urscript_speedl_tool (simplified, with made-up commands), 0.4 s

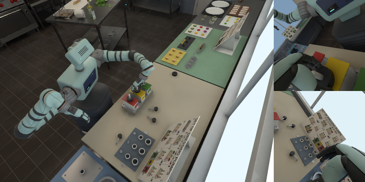R -350 719 411, 0 100 0, 95 0 -33, 57, tips 12 5 104, 20 74 105, 5 74 105. L -56 875 741, 0 100 0, 84 1 54, 46, tips 13 -9 105, 20 -67 105, 6 -68 106. Base. Camera 1019, -5 77 64, 100 7 0

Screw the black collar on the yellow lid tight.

right: speedl(in_tool([0.000, 0.000, 0.000, 0.00, 0.00, 0.00]), a=5)
right: rq_move(74)
right: set_thumb([0.000, 0.000, 0.000])
right: set_index([0.000, 0.000, 0.000])
right: set_middle([0.000, 0.000, 0.000])
left: speedl(in_tool([0.001, 0.001, 0.000, -0.01, 0.00, -1.14]), a=5)
left: rq_move(72)
left: set_thumb([0.000, 0.015, 0.000])
left: set_index([-0.002, -0.018, 0.000])
left: set_middle([0.000, -0.020, 0.001])
set_base([0.000, 0.000, 0.000])
